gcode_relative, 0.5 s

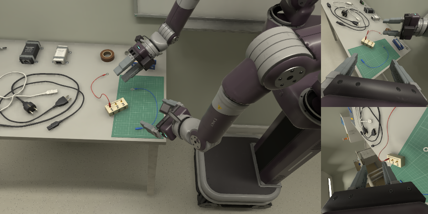R 625 -40 137, 73 51 -45, -40 -23 -89, 44. L 499 124 139, 56 -63 -53, -66 -73 17, 94. Camera 513 578 834, -3 -57 -82, -100 -1 5

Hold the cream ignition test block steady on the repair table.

T1 G91 G1 X10.4 Y15.1 Z-10.1 A-28.8 B-12.9 C27.8 S44.1
T2 G91 G1 X60.7 Y-24.2 Z-30.1 A3.8 B-2.0 C-7.1 S94.0
